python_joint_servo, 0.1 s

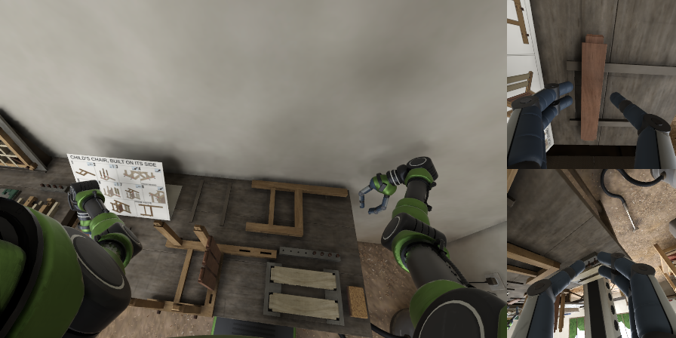R joints 29 38 43 40 -105 108, 535 -402 964, -47 23 -86, -53 -85 6, 18, tips 0 -18 146, 12 17 146, -12 17 146. L joints 55 27 52 -34 -103 -57, 312 659 878, -2 0 -100, -100 1 2, 54, tips 0 36 146, 12 -35 147, -12 -35 146. Torso joints 775. Base. Head 8 55. Camera 106 11 1770, 56 8 -82, 14 -99 0
right.servo_j([0.514, 0.669, 0.758, 0.697, -1.837, 1.877])
right.gripper.move(0.018)
right.move_thumb(0.000, -0.018, 0.146)
right.move_index(0.012, 0.017, 0.146)
right.move_middle(-0.012, 0.017, 0.146)
left.servo_j([0.962, 0.472, 0.913, -0.589, -1.800, -0.987])
left.gripper.move(0.054)
left.move_thumb(0.000, 0.036, 0.146)
left.move_index(0.012, -0.035, 0.147)
left.move_middle(-0.012, -0.035, 0.146)
torso.move(0.775)
base.move(0.000, 0.000, 0.000)
head.move(0.139, 0.961)

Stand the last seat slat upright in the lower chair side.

right.servo_j([0.514, 0.670, 0.755, 0.697, -1.836, 1.876])
right.move_middle(-0.012, 0.016, 0.146)
left.servo_j([0.971, 0.463, 0.904, -0.563, -1.787, -0.951])
left.move_middle(-0.012, -0.035, 0.147)
